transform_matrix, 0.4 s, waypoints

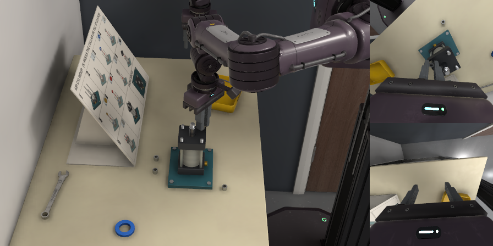R 435 -327 946, 0 0 -100, -100 0 0, 69. L 412 133 997, 0 0 -100, 63 78 0, 12. Base. Camera 424 1305 1995, 2 -76 -65, -100 -4 2
right matrix: 0.004 -1.000 0.003 0.435 -1.000 -0.004 0.002 -0.327 -0.002 -0.003 -1.000 0.946; gripper: 0.069
left matrix: -0.777 0.629 0.001 0.412 0.629 0.777 -0.001 0.133 -0.001 0.000 -1.000 0.997; gripper: 0.012
base: 0.000 0.000 0.000

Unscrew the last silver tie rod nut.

right matrix: 0.003 -1.000 0.003 0.435 -1.000 -0.003 0.002 -0.326 -0.002 -0.003 -1.000 0.946
left matrix: -0.963 0.271 -0.001 0.413 0.271 0.963 0.001 0.133 0.001 0.000 -1.000 0.996; gripper: 0.027
